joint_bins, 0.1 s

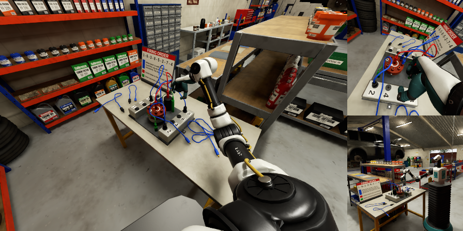R joints 43 37 95 57 -97 10, 556 -352 263, -4 31 -95, 99 15 1, 33, tips 17 13 113, 16 78 109, 6 44 74, -10 40 66, -21 39 60. Torso joints 365. Base. Head -30 42. Camera 77 -47 652, 62 -37 -69, -50 -87 1

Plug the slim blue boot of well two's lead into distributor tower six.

123 134 132 139 131 118 57 128 131 128 128 128 128 128 128 128 128 128 128 128 128 128 128 128 128 128 128 128
